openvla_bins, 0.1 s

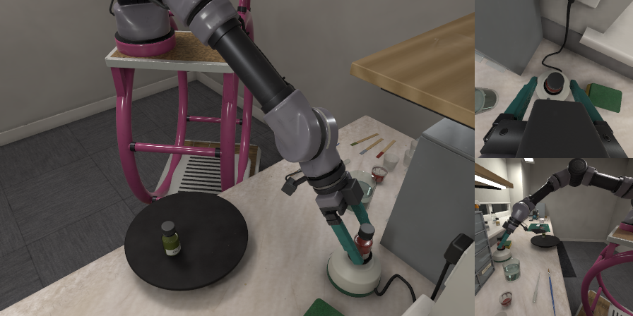R 235 159 686, 49 82 30, -50 55 -67, 68. Camera 656, 0 -78 -63

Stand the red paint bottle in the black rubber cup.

122 123 127 128 128 128 217
